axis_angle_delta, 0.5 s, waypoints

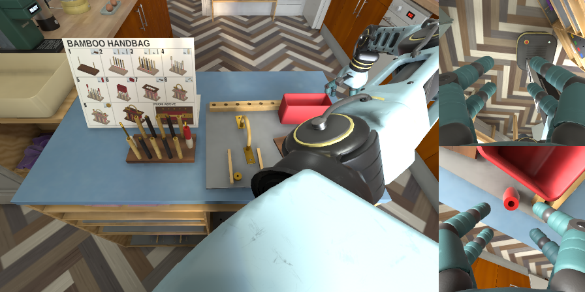R 115 -773 78, 0 0 -100, 96 -29 0, 48, tips 18 -32 131, 19 32 131, -19 31 131, -19 -32 132. L 342 278 370, 0 0 -100, 0 -100 0, 40, tips 19 28 131, 19 -28 131, -19 -28 131, -19 28 131. Base. Head -51 54. Camera 98 -58 567, 37 -45 -81, -77 -63 0

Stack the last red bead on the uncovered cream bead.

right position: -0.1 0.1 -2.2; rotation: 0.48 0.12 0.87 0.8; gripper: 1.7; thumb: 0.0 1.4 -0.1; index: 0.0 -1.4 -0.1; middle: 0.0 -1.3 -0.1; ring: 0.0 1.6 -0.2
left position: 0.0 0.0 0.0; rotation: -0.93 0.25 -0.25 0.3; gripper: 4.0; thumb: 0.0 -0.1 0.0; index: 0.0 0.1 0.0; middle: 0.0 0.1 0.0; ring: 0.0 -0.1 0.0
base: 0.0 0.0 0.0
